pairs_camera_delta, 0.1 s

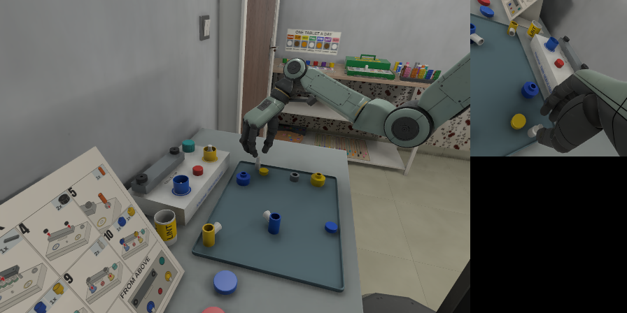R 77 -22 898, -4 87 48, -89 19 -41, 23, tips 19 35 149, 30 77 150, 8 77 150, -13 48 79. Base. Camera 1291, 4 -87 -49

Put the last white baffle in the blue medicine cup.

position x=-1 y=+9 z=+7 grip=-1 thumb thumb_x=+0 thumb_y=+0 thumb_z=+0 index index_x=+0 index_y=+0 index_z=+0 middle middle_x=+0 middle_y=+0 middle_z=+0 ring ring_x=+0 ring_y=+0 ring_z=+0 | base forward=+0 left=+0 turn_left=+0.0
